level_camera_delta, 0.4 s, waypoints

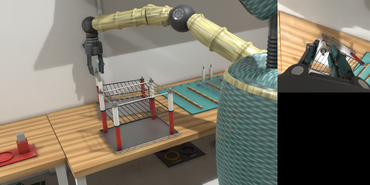R -257 451 1541, 0 100 0, 90 0 43, 39. Base. Camera 651, -3 36 93, 100 8 0

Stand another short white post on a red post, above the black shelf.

R554455521 B500500500
